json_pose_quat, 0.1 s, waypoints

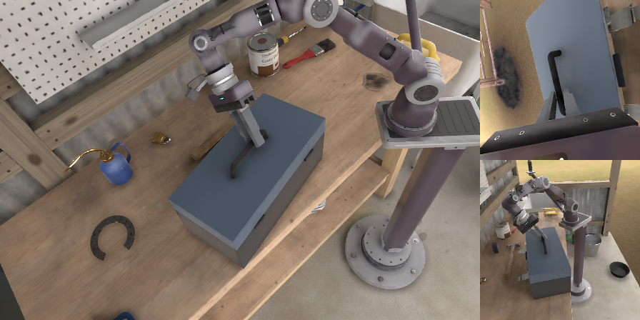R 515 139 211, -38 45 -81, 69 -45 -57, 18. Camera 428 665 871, 15 -57 -81, -99 -6 -14
{"arm": {"position": [0.515, 0.139, 0.211], "rotation": [0.302, -0.848, -0.430, 0.071], "gripper": 0.018}}

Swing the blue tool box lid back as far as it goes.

{"arm": {"position": [0.515, 0.138, 0.212], "rotation": [0.302, -0.850, -0.426, 0.068], "gripper": 0.009}}
